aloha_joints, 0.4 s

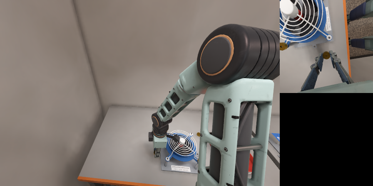R joints 2 25 19 135 -22 22 -61, 352 85 917, 0 -1 -100, -99 -10 0, 27. Torso joints 422. Base. Camera 7 144 1574, 81 9 -59, 11 -99 0
[0.032, 0.437, 0.324, 2.362, -0.378, 0.390, -1.059, 0.20, 0.422, 0.000, 0.000, 0.000]

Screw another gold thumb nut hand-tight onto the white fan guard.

[0.504, 0.282, 0.712, 2.404, -0.362, 0.558, -2.035, 0.14, 0.422, 0.000, 0.000, 0.000]
